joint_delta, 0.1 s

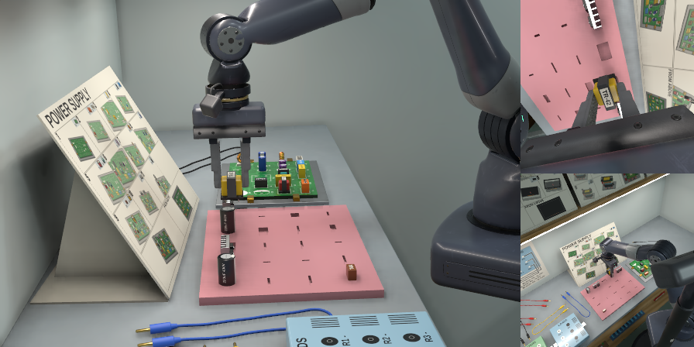R joints -45 38 68 0 73 -78, 423 367 108, 0 0 -100, 83 55 0, 32. Torso joints 455. Camera -205 1293 453, 50 -81 -29, -85 -52 -3

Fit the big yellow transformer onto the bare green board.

R554468531499503452469
